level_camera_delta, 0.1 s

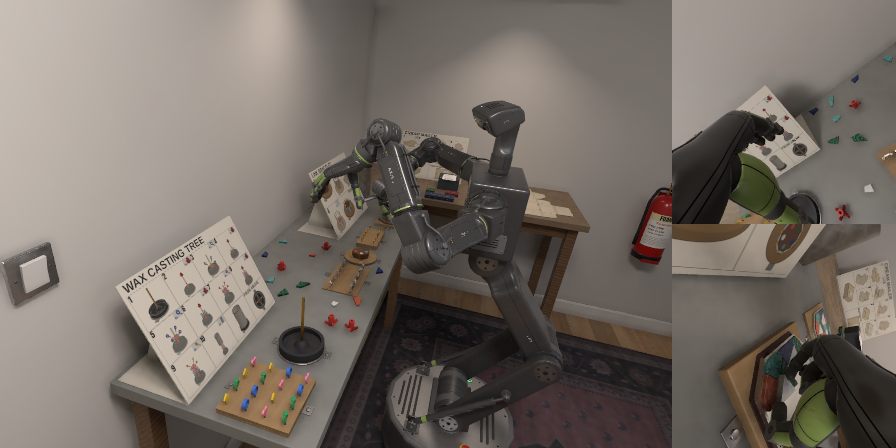R 294 706 1722, 46 89 3, -7 0 100, 17, tips 17 24 107, 17 67 108, 6 45 63, -10 42 56, -22 42 51. L 31 376 1019, -1 100 0, 95 1 -32, 96, tips 15 12 123, 21 -106 124, 4 -106 125, -13 -107 122, -28 -104 102. Base. Camera 736, 3 40 92, 100 -7 0

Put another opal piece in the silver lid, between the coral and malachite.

R500501500500500500485t499504499i501496499m500500500r500500500l500500500 B500500500
